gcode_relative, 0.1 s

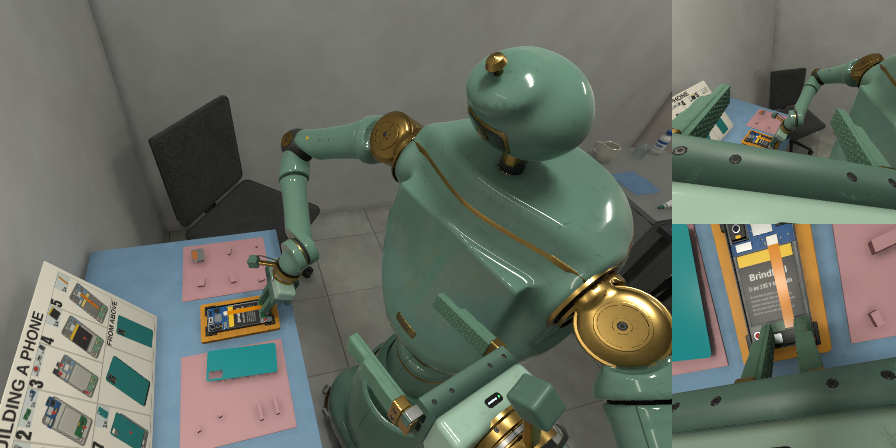R 352 -285 38, 41 -12 -90, -26 -96 1, 22. L 345 128 547, 3 -100 -10, -99 -2 -10, 110. Base. Camera 542 258 898, -41 -58 -70, -86 50 9

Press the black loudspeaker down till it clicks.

T1 G91 G1 X-0.6 Y0.6 Z-1.1 A0.0 B0.0 C0.0 S0.3
